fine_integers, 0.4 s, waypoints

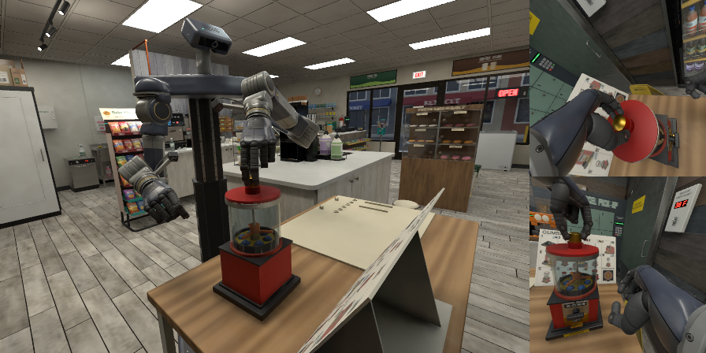R 536 -148 1086, 35 55 -76, 92 -6 38, 8, tips 17 31 106, 18 64 108, 7 43 74, -10 40 66, -21 39 59. L 614 -3 1190, -1 0 -100, -92 39 1, 29, tips 19 -24 124, 25 -68 125, 5 -68 125, -10 -42 57, -22 -42 52. Base. Camera 1130 -170 1314, -91 35 -22, 37 93 -4
53628,-14782,108575,-19382,-20585,-10272,781,1738,3058,10624,1788,6364,10779,655,4314,7397,-968,4035,6595,-2104,3950,5918,61437,-281,118957,17222,-26140,-39,2928,1890,-2405,12436,2476,-6828,12490,492,-6836,12526,-1037,-4196,5716,-2227,-4152,5159,0,0,0

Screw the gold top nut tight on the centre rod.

53641,-14841,108576,-19385,-20595,-10262,798,1795,3016,10595,1790,6422,10770,654,4319,7413,-971,4039,6610,-2081,3951,5920,61472,-401,118991,23933,-20306,24,2939,1638,-2434,12435,2478,-6784,12486,538,-6878,12524,-1036,-4161,6134,-2135,-3915,5618,-7,1,-2
